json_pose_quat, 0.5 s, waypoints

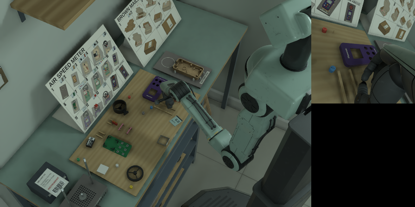R 554 -21 806, 0 0 -100, 92 -39 0, 1, tips 22 40 128, 25 68 131, 8 52 85, -14 49 76. Base. Camera -284 667 2288, 47 -35 -81, -61 -79 -1
{"arm": {"position": [0.554, -0.021, 0.806], "rotation": [0.000, 0.833, 0.554, -0.001], "gripper": 0.001, "thumb": [0.022, 0.040, 0.128], "index": [0.025, 0.068, 0.131], "middle": [0.008, 0.052, 0.085], "ring": [-0.014, 0.049, 0.076]}, "base": [0.000, 0.000, 0.000]}

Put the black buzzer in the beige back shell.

{"arm": {"position": [0.592, -0.085, 0.837], "rotation": [-0.003, 0.756, 0.654, -0.002], "thumb": [0.022, 0.044, 0.127], "index": [0.025, 0.064, 0.128], "middle": [0.008, 0.053, 0.078], "ring": [-0.014, 0.050, 0.072]}}
